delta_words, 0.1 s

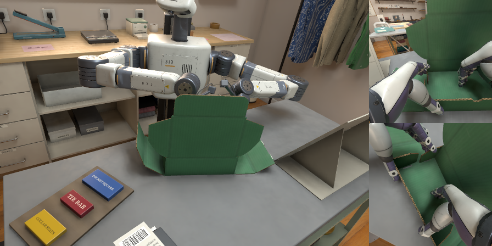R 56 520 679, -26 89 39, 53 47 -71, 96, tips 15 -8 122, 21 104 125, 4 104 124, -12 107 121, -28 104 102. L 191 506 682, -49 81 -33, -40 13 91, 96, tips 14 14 122, 26 -115 120, 3 -105 125, -12 -108 121, -28 -105 101. Base. Camera 562, 5 54 84, 100 -10 0

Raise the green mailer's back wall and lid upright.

R left 2 down 15 tipaway 3 tipleft 1t500500501i500502499m500525494r500501500l500501500 L left 2 down 9 near 2 tipaway 1 ccw 2 tipleft 1 close 2t500498501i488500499m505512502r500500500 B500500500
